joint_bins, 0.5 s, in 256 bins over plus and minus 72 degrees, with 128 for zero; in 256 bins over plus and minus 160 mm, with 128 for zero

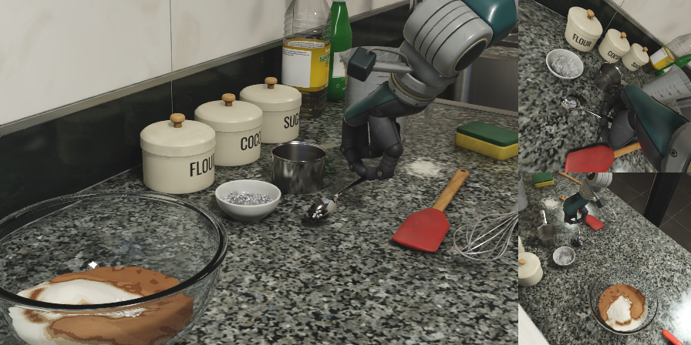R joints 94 88 -111 110 51 -79 103, 426 -489 51, -2 7 -100, 30 -95 -8, 0, tips 17 36 107, 19 53 108, 7 44 66, -10 42 58, -22 41 53. Torso joints 749. Camera 747 263 391, -21 -90 -38, -98 22 2

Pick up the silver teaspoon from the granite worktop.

128 129 128 128 128 129 128 0 128 128 128 128 128 128 128 129 126 128 128 127 128 128 127 128
